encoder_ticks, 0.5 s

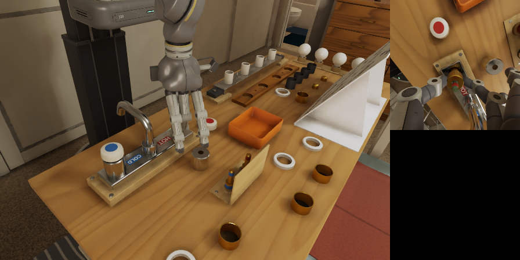R joints 23 38 8 109 -19 38 8, 554 -146 81, 0 0 -100, 89 -46 0, 30, tips 0 -27 175, 30 110 168, 0 26 178, -30 110 168. Torso joints 800. Base. Camera 955 -540 468, -53 61 -60, 73 68 4
2309,2486,2136,3293,1837,2477,2139,30,0,-27,175,30,110,168,0,26,178,-30,110,168,800,0,0,2048

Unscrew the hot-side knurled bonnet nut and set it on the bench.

2438,2508,2298,3292,1639,2509,1523,15,0,-5,167,30,95,175,0,-8,163,-30,98,175,800,0,0,2048
